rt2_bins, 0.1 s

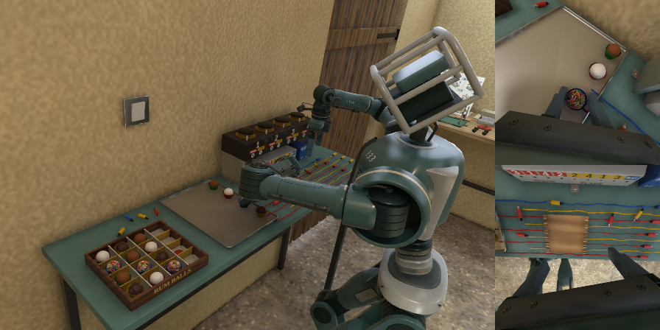R 357 -302 177, 0 -1 -100, 0 -100 1, 110. L 501 -29 37, 65 14 -74, 22 -98 1, 41. Base. Camera 51 992 731, 36 -82 -45, -89 -45 10

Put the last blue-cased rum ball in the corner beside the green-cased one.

0 128 128 128 128 128 128 0 128 128 131 128 128 128 167 128 128 128
